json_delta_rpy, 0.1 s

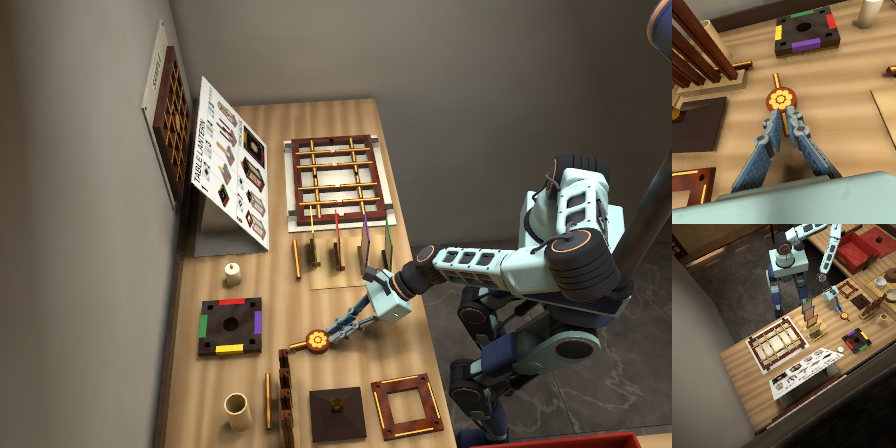R 472 309 30, 66 38 -64, 49 -87 0, 11. Base. Camera 299 983 1173, 17 -65 -74, -97 -25 0

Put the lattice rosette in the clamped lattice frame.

{"arm": {"position": {"x": 0.1, "y": 0.1, "z": 4.0}, "grip": 0.00}}
